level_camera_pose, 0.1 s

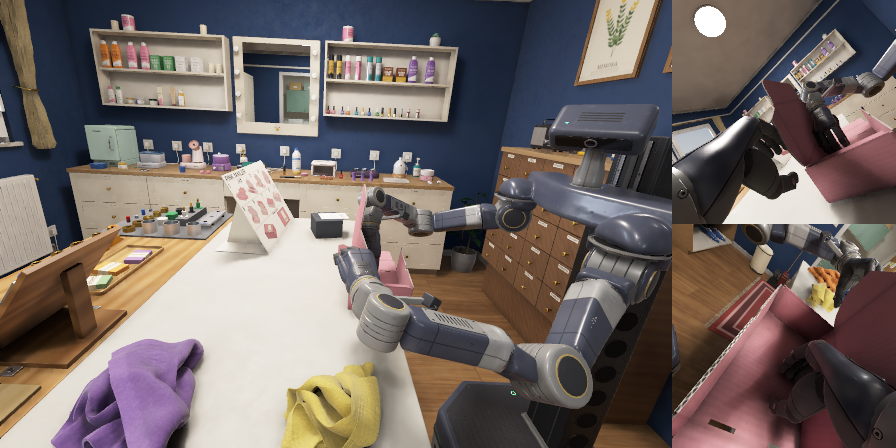R 124 433 829, 0 100 0, -11 0 -99, 39, tips 14 19 125, 21 74 126, 4 73 126, -12 73 122, -27 75 109. L 60 328 628, -13 64 76, 11 77 -63, 35, tips 15 -21 124, 21 -71 126, 4 -72 125, -12 -73 122, -27 -75 109. Base. Camera 1251, 1 32 95, 100 -5 0
R531608457500600500489500401039t500500500i500500500m500500500r500500500l500500500 L515582407487564576511577437035t500500500i500500500m500500500r500500500l500500500 B500500500

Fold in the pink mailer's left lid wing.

R531611458500600501489501401037t500502500i499500500 L519581411495564576505577436036t500501500i500498500m500499500
